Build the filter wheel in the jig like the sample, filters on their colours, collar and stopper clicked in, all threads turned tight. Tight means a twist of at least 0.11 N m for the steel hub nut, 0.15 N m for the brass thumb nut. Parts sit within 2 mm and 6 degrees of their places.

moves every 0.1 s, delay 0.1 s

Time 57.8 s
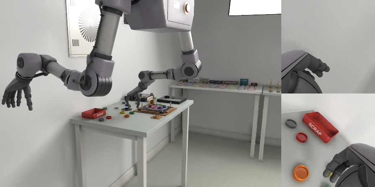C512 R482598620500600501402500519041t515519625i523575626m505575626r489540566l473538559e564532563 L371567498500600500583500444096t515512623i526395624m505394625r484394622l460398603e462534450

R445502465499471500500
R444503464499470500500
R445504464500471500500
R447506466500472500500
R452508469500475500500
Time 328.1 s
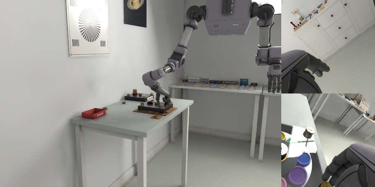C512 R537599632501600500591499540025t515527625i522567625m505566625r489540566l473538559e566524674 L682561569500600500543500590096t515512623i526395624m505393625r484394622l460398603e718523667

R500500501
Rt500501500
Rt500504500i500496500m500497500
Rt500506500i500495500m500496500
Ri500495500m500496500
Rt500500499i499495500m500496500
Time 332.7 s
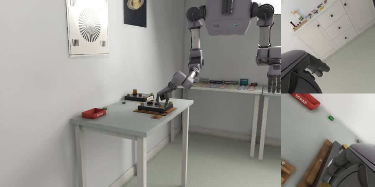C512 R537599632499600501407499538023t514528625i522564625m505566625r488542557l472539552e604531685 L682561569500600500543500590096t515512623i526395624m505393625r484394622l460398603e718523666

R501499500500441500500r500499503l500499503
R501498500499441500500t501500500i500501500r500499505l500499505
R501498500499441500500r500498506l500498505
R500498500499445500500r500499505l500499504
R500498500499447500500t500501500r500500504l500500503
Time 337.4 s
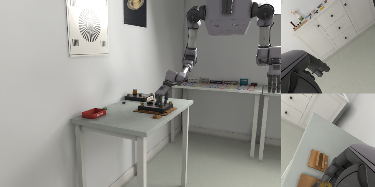C512 R537599632500600500422500437016t515531625i522562625m505563625r488543556l472540551e600526711 L682561569500600500543500590096t515512623i526395624m505393625r484394622l460398603e718523667

R498500500500559501500
R498500500500558501500
R498500501500559501500
R498500501500560501500
R499500501501559500500
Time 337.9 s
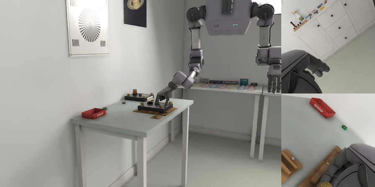C512 R537600631499600500407499537016t515531625i522562625m505563625r488543556l472540551e605530688 L682561569500600500543500590096t515512623i526395624m505393625r484394622l460398603e718523667

R499500502501555500500
R499500502501537500500
R500500501501516499500
hold
hold
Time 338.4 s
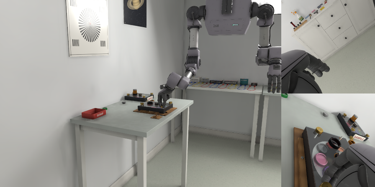C512 R537599631499600501458498591016t515531625i522562625m505563625r488543556l472540551e595530671 L681561569500600500543500590096t515512623i526395624m505393625r484394622l460398603e718523667

R500500501500497500500t501510498i500496499m500495499
R500500501500495500500t500504499i500498499m500498499
R500500501500491500500t500499500i500501500m500501500
R500499501500485499500
R500499501500469499500i500501500m500501500
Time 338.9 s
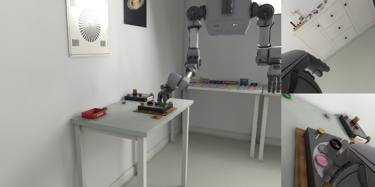C512 R537599632499600502453498588018t515530625i522562625m505563625r488543556l472540551e596530672 L681561569500600500543500590096t515512623i526395624m505393625r484394622l460398603e718523667

R501499500500452500500t500500499i500501500m500502500
R502499501500444500500t500498500i500503500m500503500
R501499501500443500500
R500499500500442500500t499498500i500502500m500501500
R501500499500442500500m500499500r500499502l500499502
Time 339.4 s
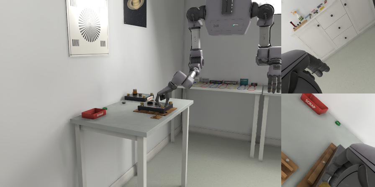C512 R537599632499600502404499527024t515527625i522565625m505567625r488543556l472540551e605530690 L682561569500600500543500590096t515512623i526395624m505393625r484394622l460398603e718523666

R501500500499441500500m500499500r500499503
R500499500499443500500r500499505l500499504
R500498500499444500500m500501500r500499505l500499505
R500498500499446499500r500499505
R500499500499448499500r500499504l500499504
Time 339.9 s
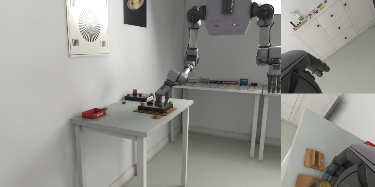C512 R537599632498600502428500431025t515526625i522566625m505566625r488541561l473539555e599526712 L681561569500600500543500590096t515512623i526395624m505393625r484394622l460398603e718523666

R500499500499447499500t500501500r500499503
R500498500499446499500
R500498499499444499500r500500501
R500498499500442498500
R499498499500442498500
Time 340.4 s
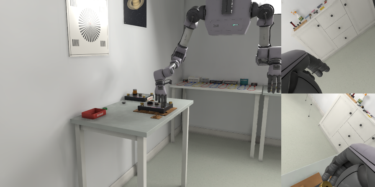C512 R537599632498600501516501401025t515527625i522566625m505567625r489540566l473538559e574520718 L681561569500600500543500590096t515512623i526395624m505393625r484394622l460398603e718523666

R499498499500442498500
R499498499500442498500
R500499499500442499500
R499500499500442499500
R499501499501443499500
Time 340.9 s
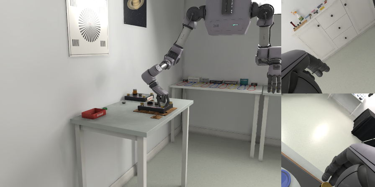C512 R537599633499600500593501464025t515527625i522566625m505567625r489540566l473538559e561522696 L681561569500600500543500590096t515512623i526395624m505393625r484394622l460398603e718523667

R499501499501442499500
R501500498501456499500
R501499498501480499500
R500500500501495500500
hold
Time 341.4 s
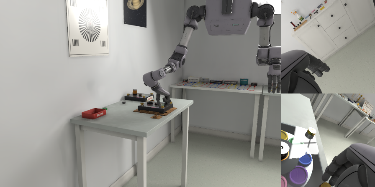C512 R537599632501600500591499542025t515527625i522566625m505567625r489540566l473538559e567525673 L682561569500600500543500590096t515512623i526395624m505393625r484394622l460398603e718523667

Rt500501500
Rt500505500i500497500m500497500
Rt500506500i500495500m500496500
Rt500501499m500496500
Rt500500499i500495500m500496500
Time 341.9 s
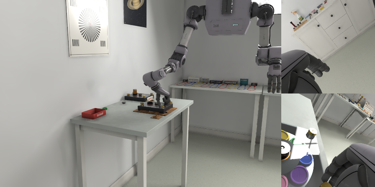C512 R537599632500600501591499542020t515529625i522564625m505565625r489540566l473538559e567525672 L681561569500600500543500590096t515512623i526395624m505393625r484394622l460398603e718523667

Rt501503499i500499500m500501500
Rt501509498i500499499m500499499
Rt501514497i500498499m500498499r500500497l500500498
Rt501515496i500495498m500495498
R501500501500515500500t501513497r500500497l500500497
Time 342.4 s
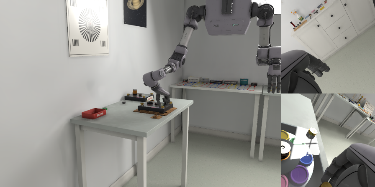C512 R537599632500600501591499542017t515531624i522562625m505563625r489540564l473538558e567525672 L681561569500600500543500590096t515512623i526395624m505393625r484394622l460398603e718523667

R501500501500538501500r500500497
R501500501500553501500l500500498
R502500500499557500500r500500497l500500498
R501500500498559500500r500501497l500500498
R501500500498560500500
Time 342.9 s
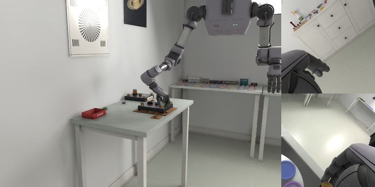C512 R537600632499600501590501457016t514531624i522562625m505564625r489541559l473538554e562522697 L681561569500600500543500590096t515512623i526395624m505393625r484394622l460398603e718523666

R501500499498560500500r500501498l500501498
R501500499498559500500
R500500499498558500500t502512497m500494498r500501498l500501498
R500500499499558501500
R500500499499555501500
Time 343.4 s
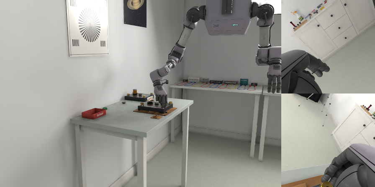C512 R537600632500600501517501401016t514532624i522562625m505564625r488542556l473539552e570520716 L682561569500600500543500590096t515512623i526395624m505393625r484394622l460398603e718523666

R500500499499554502500t502511497r500501499l500501499
R499500499499551502500
R499500499499551502500
R499500499500552502500
R499500499500554502500
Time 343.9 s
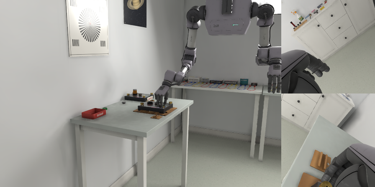C512 R537600632500600500423500437016t516532625i522562625m505563625r488543555l472540551e600526711 L682561569500600500543500590096t515512623i526395624m505393625r484394622l460398603e718523667

R498500499500558502500
R498500500500559501500
R498500500500559501500
R498500500501558501500
R498500501501558501500
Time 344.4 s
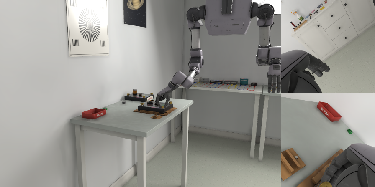C512 R537600631499600500407499536016t515531625i522562625m505563625r488543555l472540551e605530688 L682561569500600500543500590096t515512623i526395624m505393625r484394622l460398603e718523667

R498500501501560500500t500512496
R499500502501556500500
R499499501502537500500
hold
R500499502501503499500
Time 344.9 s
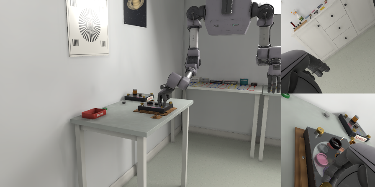C512 R537600631498600501458498591016t514531624i522561625m505563625r488543555l472540551e595530671 L681561569500600500543500590096t515512623i526395624m505393625r484394622l460398603e718523667

hold
R500500501500500500500
hold
Rt501510497i500497499m500496498
R500500501500498500500t500504499i500499499m500498499
R500500501500496500500t500499500i500501500m500501500
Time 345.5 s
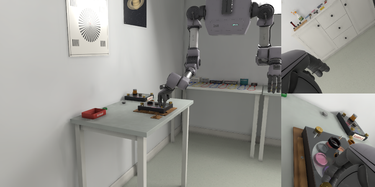C512 R537600631499600501458498591017t514531624i522561625m505563625r488543555l472540551e594530671 L681561569500600500543500590096t515512623i526395624m505393625r484394622l460398603e718523667

R500499501500492500500
R500498501500486499500i500501500m500501500
R501498500500470499500t500500499i500501500m500501500
R501499500500454500500t500498500i500503500m500503500
R502500501500445500500i500502500m500502500
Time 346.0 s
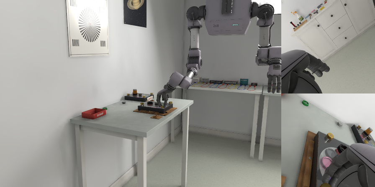C512 R537599631499600501423499564022t514527624i522564625m505565625r488543555l472540551e601531680 L681561569500600500543500590096t515512623i526395624m505393625r484394622l460398603e718523666

R501499500500444500500m500501500
R500499499500442500500i500501500r500498504l500499503
R501499499500442500500r500497506l501498505
R501499501499443500500t501500500i500502501r500498508l501498506
R500499500499444500500l500499505
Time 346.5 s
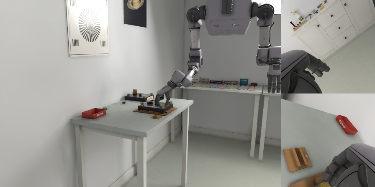C512 R537599632499600502403500477025t514526625i522566625m505566625r489540560l473538555e606529699 L682561569500600500543500590096t515512623i526395624m505393625r484394622l460398603e718523666

R500499500499444500500r500500504
R500499500499447500500l500500502
R500499500499448499500r500500502
R500499500499448499500
R500499500500446499500
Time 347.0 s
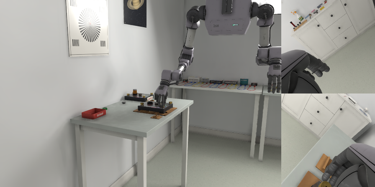C512 R538599632498600501465500406025t515526625i522567626m505566625r489540566l473537559e591524717 L682561569500600500543500590096t515512623i526395624m505393625r484394622l460398603e718523666

R500499500500445498500
R500499499500443498500
R499498499500443498500
R499498499500443498500
R499498500500442498500
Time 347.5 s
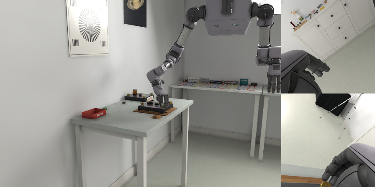C512 R537599632498600500561501421025t515526625i522567626m505566625r489540566l473538559e566520712 L681561569500600500543500590096t515512623i526395624m505393625r484394622l460398603e718523667

R499499499501443498500
R500500499501443499500
R500501499501442499500m500501501
R500501499502443499500
R500500499502455499500
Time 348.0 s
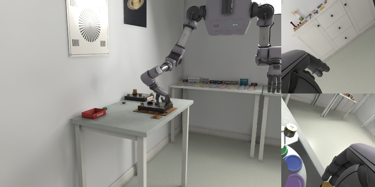C512 R537600633500600499599501513026t515526625i522567626m505567625r489540566l473538559e563524684 L681561569500600500543500590096t515512623i526395624m505393625r484394622l460398603e718523667

R501499498502478499500
hold
hold
R501500500500500500500
hold
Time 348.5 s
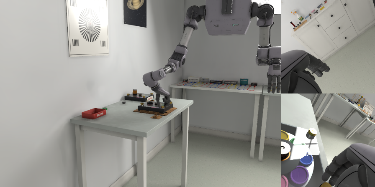C512 R537599632501600501591499542026t515526625i522567626m505567626r489540566l473538559e567524672 L681561569500600500543500590096t515512623i526395624m505393625r484394622l460398603e718523667

R500500500
Rt500504500i500496500m500495500
Rt500506500i499494500m500494500
Ri499494500m500494500
Rt500500499i499494500
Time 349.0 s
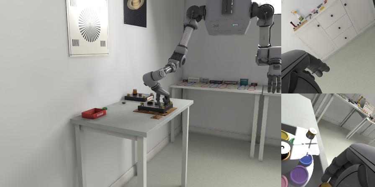C512 R537599632501600501591499542019t515529625i522563626m505563626r489540566l473538559e567524672 L681561569500600500543500590096t515512623i526395624m505393625r484394622l460398603e718523667

Rt500503499i500498499m500497499
Rt501508498i500497499m500496498r500500499
Rt501513497i500496498m500495497r500500497l500500497
Rt501511498
R500501500500513501500r500500497
R500501500500535501500r500500497l500500498
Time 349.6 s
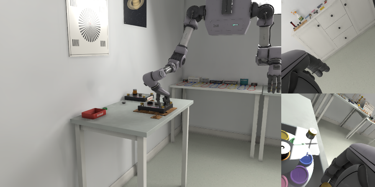C512 R537600632500600501591499541017t515530625i522561625m505562625r489540563l473538557e567524672 L681561569500600500543500590096t515512623i526395624m505393625r484394622l460398603e718523667

R500500501499552501500l500500498
R501500501499559500500t501510497i500495499m500494498r500500497l500500498
R501500500499559500500t501511497i500494499m500493498l500501498
R501500500499560500500t501512496i499494498m500492497r500501497l500501498
R501500500498560500500r500501497l500501498
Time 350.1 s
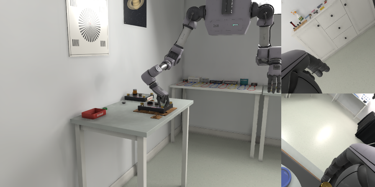C512 R537600632499600501580502440016t515531624i522561626m505563626r488541559l473538553e562521702 L681561569500600500543500590096t515512623i526395624m505393625r484394622l460398603e718523666

R500501499498559500500l500501498
R500500499498558501500t502512497r500501498
R500500500499557501500
R500500500499556501500
R499500500499553502500
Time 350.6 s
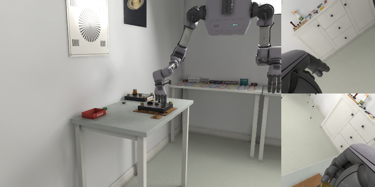C512 R537600632500600501489501401016t515531624i522561625m505562625r488542556l472539551e580522718 L681561569500600500543500590096t515512623i526395624m505393625r484394622l460398603e718523666

R499500500499553502500
R500500500500552502500
R499500500500551502500
R499500500500553502500
R499500500500557502500
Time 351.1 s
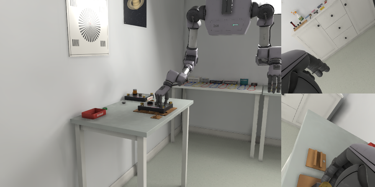C512 R537600631500600500412500452016t515531624i522562625m505562625r488542556l472539551e602527708 L682561569500600500543500590096t515512623i526395624m505393625r484394622l460398603e718523667

R499500500500559501500
R499500500500558501500
R499500500500558501500
R499500501500559501500
R499500501500559500500
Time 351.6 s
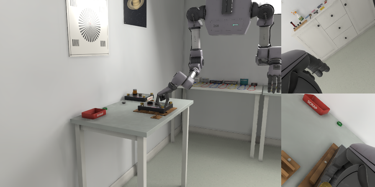C512 R537600631498600500416499554016t515531624i522561625m505562625r488542556l472539551e603531683 L682561569500600500543500590096t515512623i526395624m505393625r484394622l460398603e718523667

R499500501501557499500
R499499501501539499500
R500499501501516500500
hold
Rm500494498r500501500l500501499
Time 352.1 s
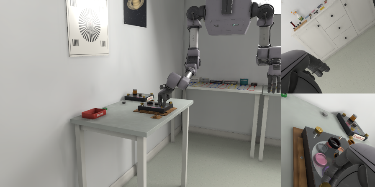C512 R537600632498600502459498591016t515530625i522561625m505562626r488542556l472539551e595530671 L681561569500600500543500590096t515512623i526395624m505393625r484394622l460398603e718523667

Rt501511497m500495498
R500500501500498499500t500504499i500498499m500498499l500501500
R500500501500496499500t500499500i500501500m500500499r500499500l500499501
R500499500500492500500m500501500
R500499500500487500500i500501500
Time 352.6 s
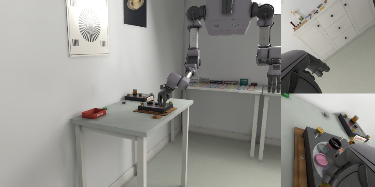C512 R537599632499600502453498588019t515528625i522562625m505563625r488542556l472539551e595530672 L681561569500600500543500590096t515512623i526395624m505393625r484394622l460398603e718523666

R500499500500473500500t500500499i500501500m500501500
R501499500500456500500t500498500i500503500m500502500
R502499500500445500500t500496500i500504500m500504500
R502499501500443500500m500503500
R500499500500442500500t500499500r500499503l500499502
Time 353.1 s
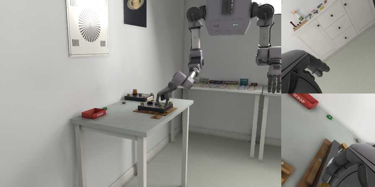C512 R537599632499600501409498541025t515526625i522566625m505566626r488542556l472539551e604531684 L682561569500600500543500590096t515512623i526395624m505393625r484394622l460398603e718523666

R501499500500442500500t500501500r500499505l500499505
R501500500499443500500t500502500r500499508
R501500500499443499500l500499505
R500499500499445499500r500499505
R499498500499446500500
